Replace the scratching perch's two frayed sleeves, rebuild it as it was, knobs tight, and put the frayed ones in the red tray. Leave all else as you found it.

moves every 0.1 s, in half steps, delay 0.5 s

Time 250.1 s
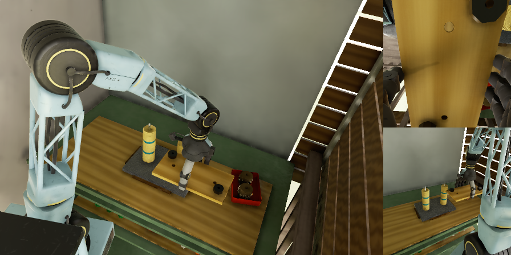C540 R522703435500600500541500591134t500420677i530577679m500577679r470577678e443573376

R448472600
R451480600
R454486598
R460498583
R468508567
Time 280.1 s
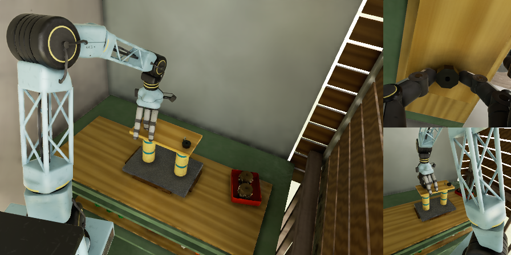C540 R478701493500600500490500400034t500471676i530595676m500528678r470604673e426579404

R500498500500406500500i500507494
R500500500500408500500r500505495
R500500500500408500500i500502498
R502500499501408502500
R500500500501410502500
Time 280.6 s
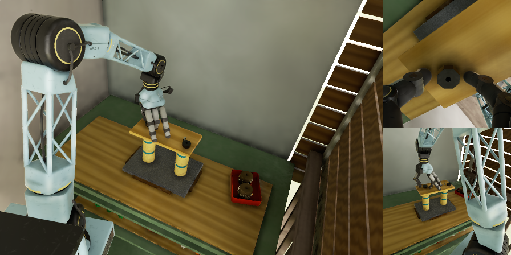C540 R478701493500600500563500423051t500462676i530619662m500537678r470618663e430578402

R500500500500412500500
R500500500500412500500
R500498500500410500500
R502498499501412502500
R500498500501412502500
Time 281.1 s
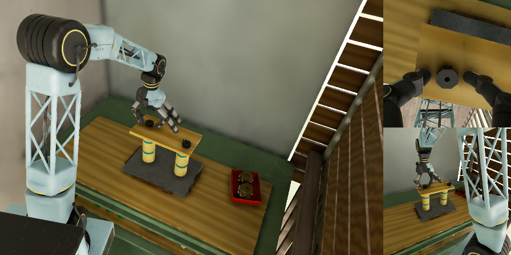C540 R479701493500600500600500494050t500462676i530624657m500536678r470624657e434578401

R500500500500412500500
R500500500500412500500
R499500498500412500500
R500500500501412502500
R502500499501410502500
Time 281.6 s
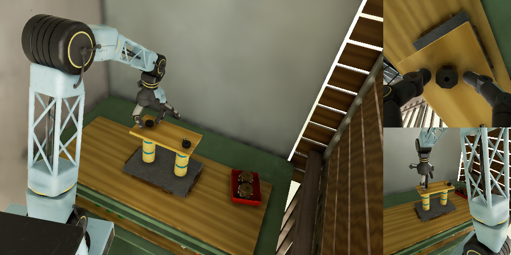C540 R478701493500600500575500567050t500462676i530624657m500536678r470624657e437578399

R500500500500410500500
R500498500502412499500
R500498500500412500500
R502500499500412500500
R500500500500412500500
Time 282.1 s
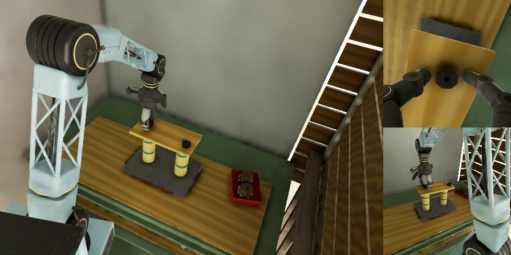C540 R478701493500600500505500600050t500462676i530624657m500536678r470624657e440578398

R500500500501412502500
R500498500501412502500
R501500502500412500500
R498500501500410500500
R500500500500410500500
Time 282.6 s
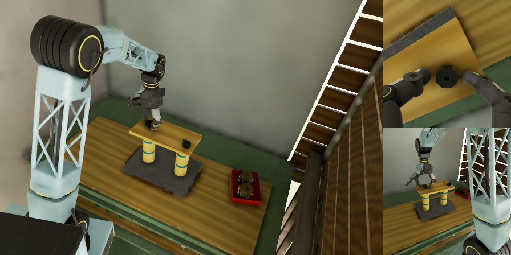C540 R479701493500600500433500574050t500462676i530624657m500536678r470624657e442577397

R502500499500412500500
R500500500500412500500
R497500500500412500500
R500500500500428500500t500503500m500497500
Rt500506500m500493500
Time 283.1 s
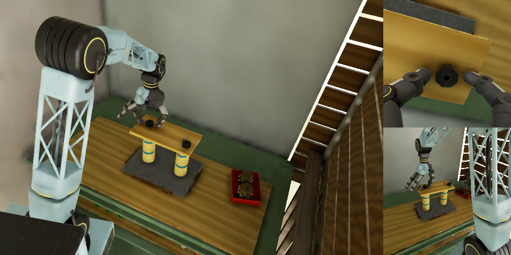C540 R478701493500600500400500504050t500462676i530624657m500536678r470624657e445578396

R500500500501494502500t500510500m500490500
R500500500501508502500t500511500m500489500
R502498499500510500500t500512500m500489500
R500500500500508500500t500502500m500496499
R500500500500522500500t500506497i500495504m500488495r500496504
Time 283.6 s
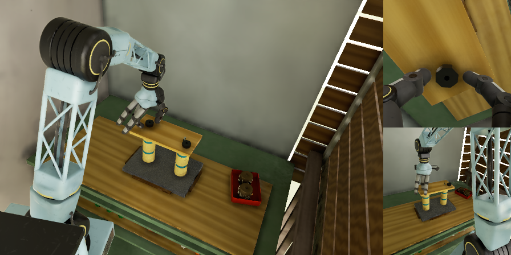C540 R478701493500600500421500438048t500463676i530624657m500535678r470624657e447578395

R500500500500552500500t500511495i500493506m500480491r500493506
R500500500499578498500t500513495i500492506m500478492r500493506
R500498500499588498500t500514495i500492506m500478492r500492506
R500498500500590500500i500492506r500492506
R500498500500590500500i500492505r500492506
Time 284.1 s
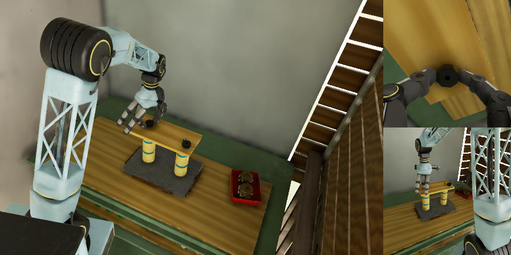C540 R478701493500600500418500443031t500471677i530624657m500526679r470624657e447578395

R500498500500590500500i500492505r500492505
R500498500500588500500i500492505r500492505
R499498498500588500500i500492505r500492505
R499498498500588500500i500492505r500492505
R499498498500590500500i500492504r500493504
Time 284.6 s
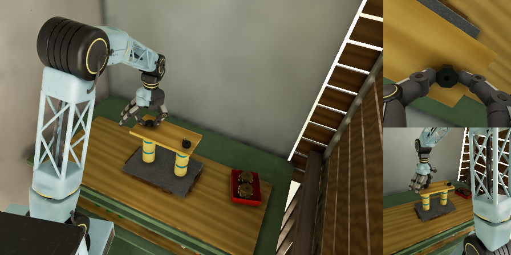C540 R478701493500600500400500509029t500472675i530612666m500525678r470613666e444578396

R499498498500590500500
R499498498498588501500
R497498500498588501500i500497501r500498501
R497498500499588498500
R497498500499590498500
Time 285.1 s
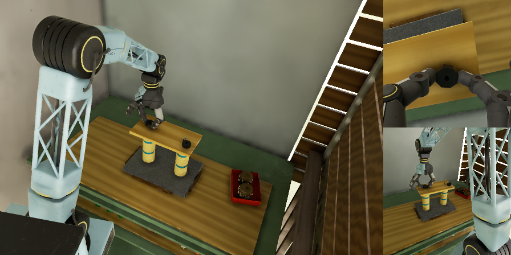C540 R479701493500600500436500577029t500472675i530600674m500525678r470601674e442577397

R498498501500590500500
R498498501500588500500
R497498500500588500500
R498498501500590500500
R498498501500590500500
